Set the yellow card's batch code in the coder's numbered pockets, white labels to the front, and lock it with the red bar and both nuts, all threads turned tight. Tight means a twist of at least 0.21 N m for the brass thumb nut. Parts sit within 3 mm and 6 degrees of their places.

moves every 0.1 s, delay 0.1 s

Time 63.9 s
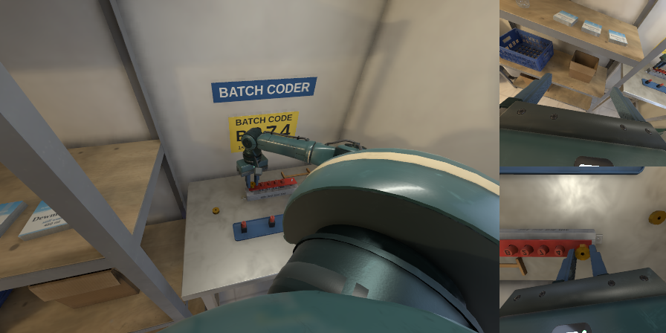C538 R503632384501600500403501475025e564570341 L392562202470549582593497536110e447595136 E451539

R500502499500556500500
R500502499500556500500
R500503500500556500500
R500503500500556499500
R500502500500555499500
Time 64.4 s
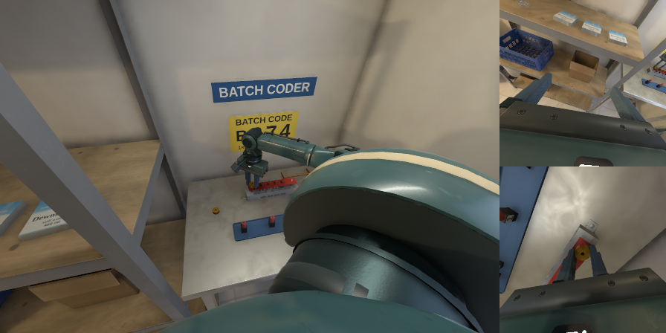C538 R503632384501600500426501567025e563573340 L392562202470549582593497536110e447595136 E451539

R500502500500555500500
R500502500500556500500e497513495
R499502500500556500500
R499502500500556500500
R499502500500556500500
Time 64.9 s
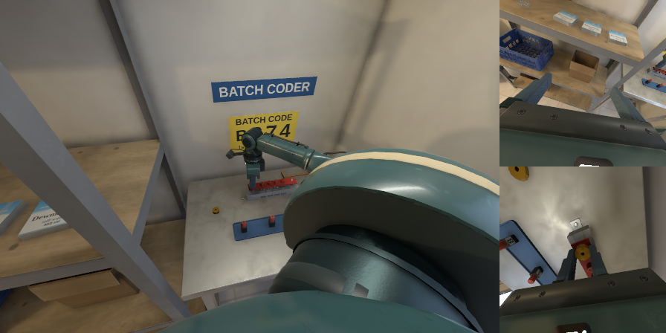C539 R507629384501600500507500600025e566574337 L393559204471549582594497535110e447592137 E451539

R500502500500556500500
R500502501500555500500
R500502501500555499500
R500502501500556499500
R500502501500556500500
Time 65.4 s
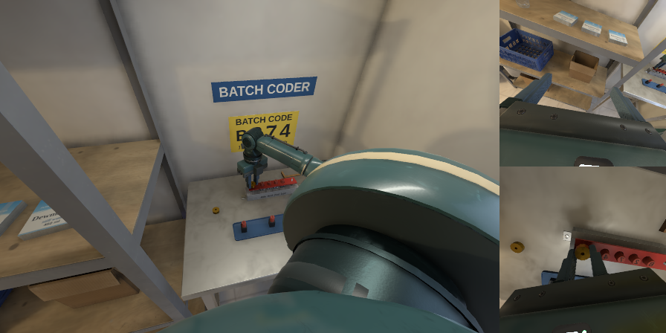C539 R507629383501600499587500550025e563579335 L393559204471549582594497535110e447592137 E451539

R500502501500556500500
R500502501500556499500
R500502501500556499500
R500502501500556499500
R501502501500556499500
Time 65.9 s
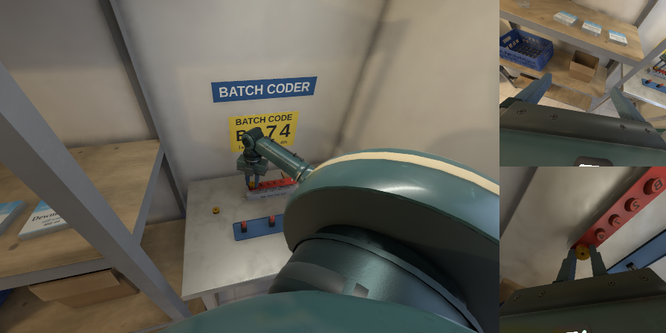C539 R507629383500600499589499455025e559586331 L393559204471549582594497535110e447592137 E451539

R501502501500556499500
R501502501500556499500
R501502501500555499500
R501502501500552500500
R501502501500534500500
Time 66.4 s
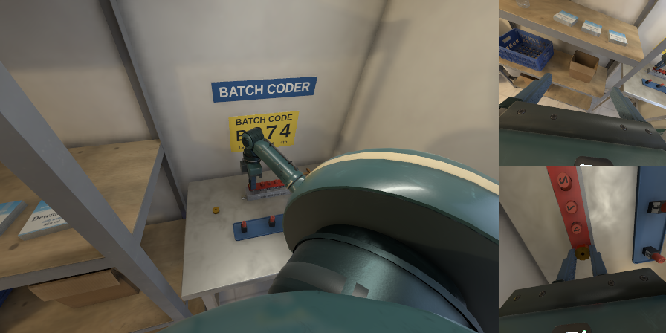C539 R507629383500600499502499400025e549595325 L394559204471549582594497535110e447592137 E451539

R501502501500514499500
hold
hold
R501502501500501500510
R501502501500501500509
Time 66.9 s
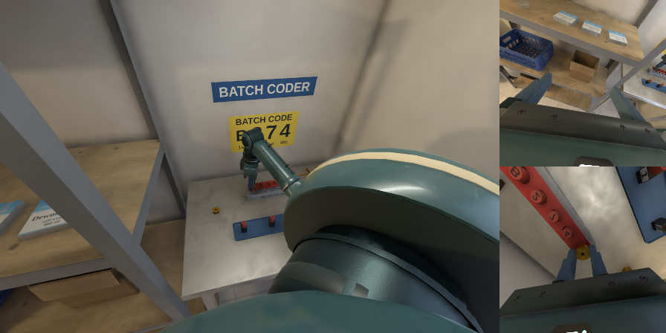C539 R507629384500600499482500402025e548596325 L393559204471549582594497535110e447592137 E451539

hold
hold
R500500500500496500500
R500500500500478500500e510493505
R500500500500458500500
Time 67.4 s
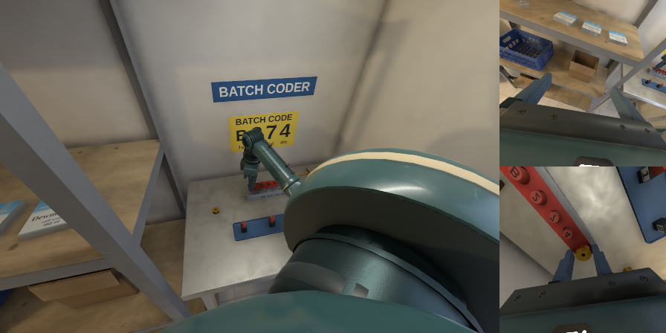C539 R507629384500600499483499402034e548596325 L393559204471549582594497535110e447592137 E451539

R501500500500448500500
R500500500500446500500
R500499500500446500500
R500499500500445501500
R500500499499445501500
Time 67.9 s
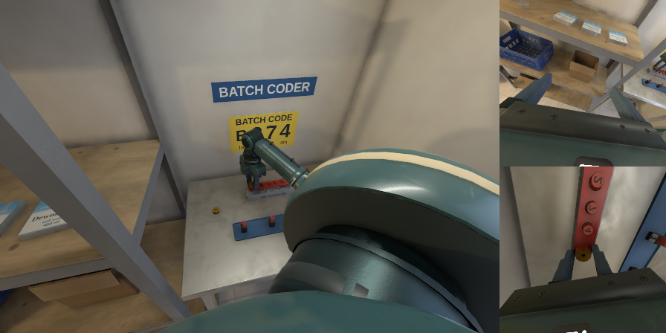C538 R503632383501600500572499431034e554591331 L392562202470549581593497536110e447595136 E451539

R500500499500446500500
R499500500500446500500
R500500500500446500500
R500499501499446500500
R500499500499446501500
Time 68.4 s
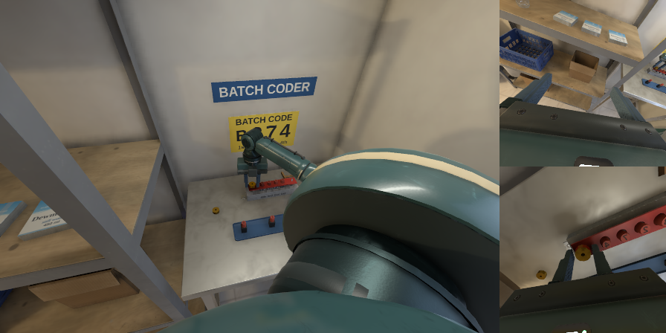C538 R503632383501600500599499512034e558585334 L392562202470549581593497536110e447595136 E451539

R500500500500445501500
R500500500500445501500
R500500500500446500500
R500500500500446500500
R500500500500446500500
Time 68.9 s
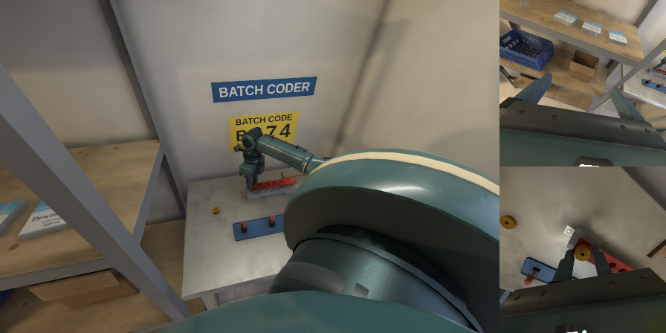C538 R503632383501600499545500589034e561579337 L392562202470549581593497536110e447595136 E451539

R500499500500445500500
R500500500500445500500
R499500500500446501500
R500500500500446501500
R500499500500446500500
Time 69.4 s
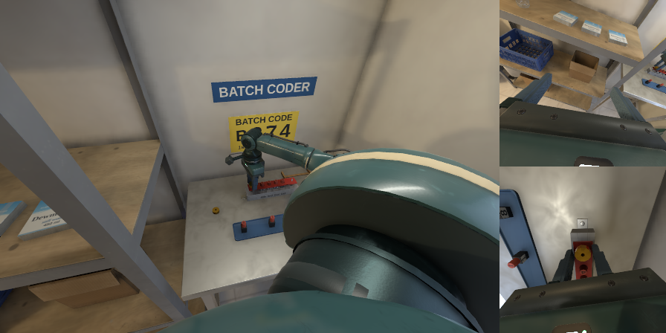C538 R503632383501600500443501582034e563573339 L392562202470549581593497536110e447595136 E451539

R500500500500445500500
R500499500500445500500
R500500500500446500500
R500500500499446500500
R500500500499446500500
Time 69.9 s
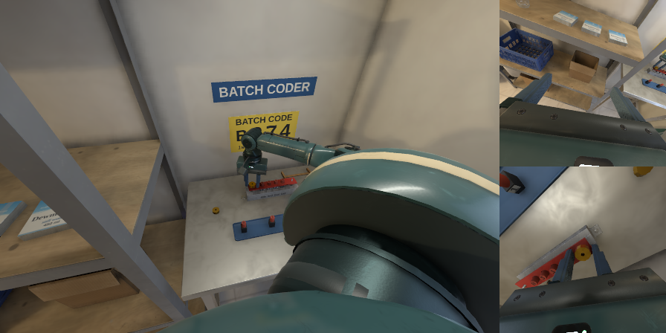C538 R503632383501600500400501498034e564570341 L392562202470549581593497536110e447595136 E451539

R500500500500449501500
R500500500500467501500
R500499500500487500500
R500500500
hold
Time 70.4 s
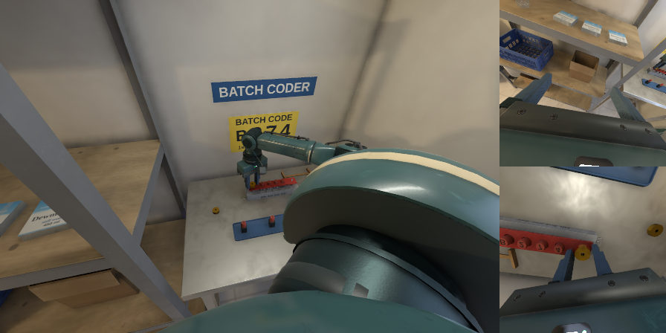C538 R503632384501600500418501442034e564569341 L392562202470549581593497536110e447595136 E451539

hold
hold
R500500500500500500492
hold
hold
R500500500500500500492
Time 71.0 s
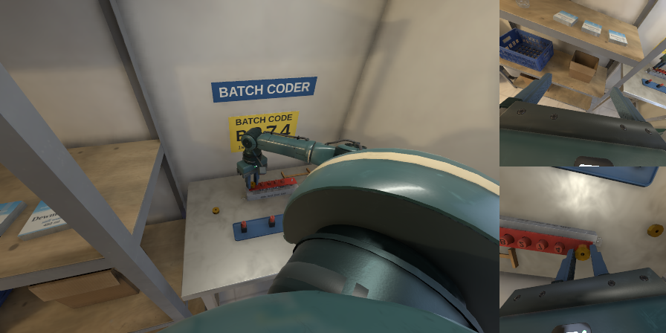C538 R503632383501600500418501442026e564569341 L392562202470549581593497536110e447595136 E451539

hold
R500500500500500500492
R500500500500512500500
R500500500500533500500
R500500500500548500500
